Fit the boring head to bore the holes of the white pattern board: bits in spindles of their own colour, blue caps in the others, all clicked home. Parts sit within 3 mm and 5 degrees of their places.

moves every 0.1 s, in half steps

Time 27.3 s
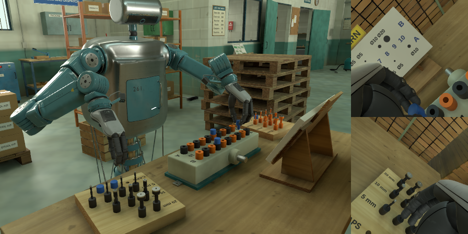C516 R451578429501600500552500415028t515526624i524568625m506568625e374559470 L551572491499600501428499570012t515468624i524441625m506440625e545550576

R483512492 L495510485499500499500
hold
L500502500
hold
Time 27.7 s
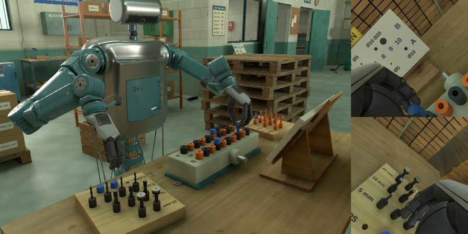C516 R449580428500600500552500415028t515526624i524568625m506568625e372559471 L551573489500600500428500570012t515468624i524441626m506440625e544550575

Lt502481494i498511496
R501518499 L499502501t503473489i497515494m499513494
R501540499 L497504500i497516494m499514494
R501556499 L497508500t504472488i496516493
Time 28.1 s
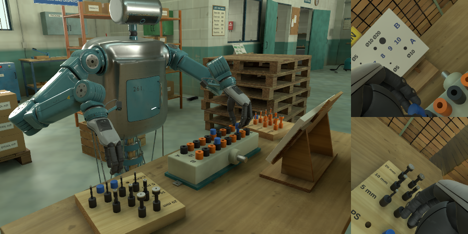C516 R449584427500600500552500415028t515526624i524568625m506568625e372560472 L550574489500600500428500570011t515467624i524441625m506440625e543551575

R501560499 L500510500
R500552500 L500512500m499514493
R500540500 L500514500
R500524500
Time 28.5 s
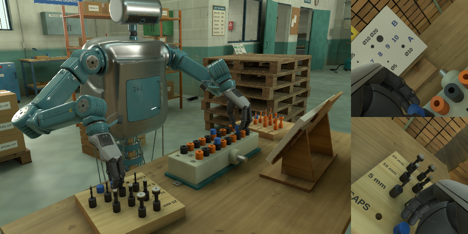C516 R449595427500600500552500415028t515526624i524568625m506568625e371564476 L550577489500600500428500570011t515467624i523441625m506441625e543552575

R500508500 L500504500
hold
hold
Rt500501500i500499500m500498500 L500510500
R500498500t500505500i500495500m500495500 L500520500t504471488i498517493m500515493
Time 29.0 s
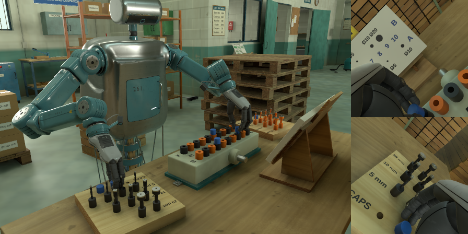C516 R449596427500600500552500415027t515526624i524568625m506568625e371565476 L550577489500600500428500570011t515467624i523441625m506441625e543553575

Rm500495500 L500524500
Ri500495500m500495500 L500522500t504470487
Rt500503500i500496500 L499530499
Rt501506499i500497499m500497499 L497536500e499508507
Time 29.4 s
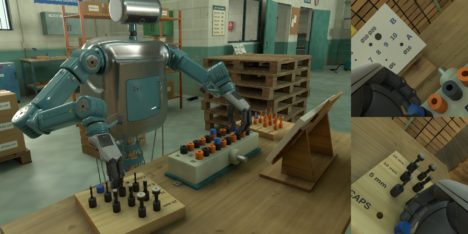C516 R449595428500600500552500415017t515530624i524562625m506562625e371565476 L551579489501600499428501570011t514468624i524442625m507441625e543554576

Rt502518494i499492497m500492496 L499538501
Rt503526489i498488495m499487493
Rt502522491i498489496m499489495 L500524500
Rt502520492m499488495 L500512500
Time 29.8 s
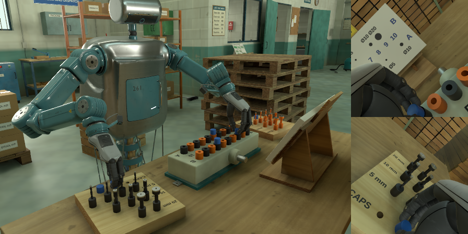C516 R449595428500600500552500415012t516534623i524561625m506561624e371565476 L551579489501600499428502570011t514468624i524443625m507441625e543553576

Rt501519493 L500504500
Rt501518493i498490497m500490496 L499498499
Rt501517494i499491497 L499496499
Rt501515495i499492498m500492497
